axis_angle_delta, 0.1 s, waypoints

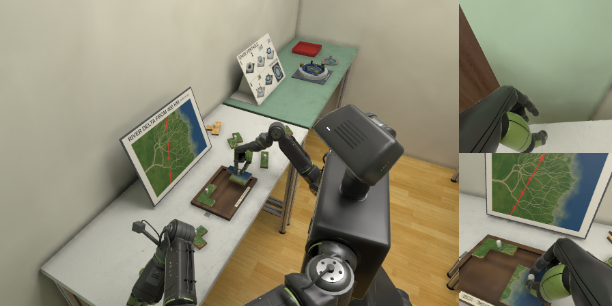R 420 -314 74, 9 51 -86, 99 -16 1, 3, tips 15 31 125, 16 55 126, 6 44 65, -10 43 57, -22 41 52. L 512 308 122, 50 6 -87, 13 -99 1, 16, tips 15 -25 125, 15 -68 126, 6 -43 75, -10 -40 66, -21 -39 59. Base. Camera 120 633 983, 26 -73 -64, -94 -34 0

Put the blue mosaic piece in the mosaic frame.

right position: 0.0 0.0 -0.7; rotation: 0.69 -0.04 -0.73 0.2; gripper: 0.0; thumb: 0.1 0.9 -0.2; index: 0.2 -1.0 -0.3; middle: 0.0 0.0 0.0; ring: 0.0 0.0 0.0; little: 0.0 0.0 0.0
left position: 0.0 -0.1 0.0; gripper: 1.5; thumb: 0.0 0.0 0.0; index: 0.0 0.0 0.0; middle: 0.0 -0.1 0.0; ring: 0.0 0.0 0.0; little: 0.0 0.0 0.0
base: 0.0 0.0 0.0
